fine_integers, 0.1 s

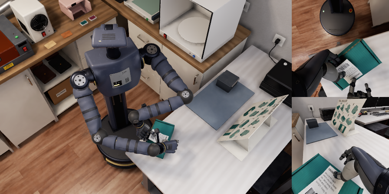R 490 140 886, -52 27 -81, 47 88 -1, 28, tips 16 17 125, 15 76 125, 6 43 74, -10 40 66, -21 39 60. L 407 59 895, 62 54 -58, 49 31 81, 16, tips 15 -28 124, 21 -64 126, 4 -55 121, -12 -59 120, -28 -67 109. Base. Camera 1079 -300 2418, -51 24 -82, 45 89 -1
49026,13983,88580,-6189,-24460,-1934,2818,1589,1665,12476,1541,7631,12511,626,4335,7449,-957,4004,6646,-2143,3911,5972,40738,5901,89516,11497,22451,12110,1642,1461,-2825,12438,2064,-6423,12556,447,-5511,12094,-1187,-5864,12009,-2781,-6661,10896,0,0,0

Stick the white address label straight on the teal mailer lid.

49040,13956,88021,-6177,-24487,-1987,2633,1044,1788,12395,1544,7636,12509,625,4336,7474,-962,4046,6623,-2114,3877,6000,40547,6040,88908,11680,22395,12258,2754,1463,-2888,12439,2062,-6433,12555,447,-8011,12595,-1287,-7164,12210,-2772,-6636,10960,-3,1,-5
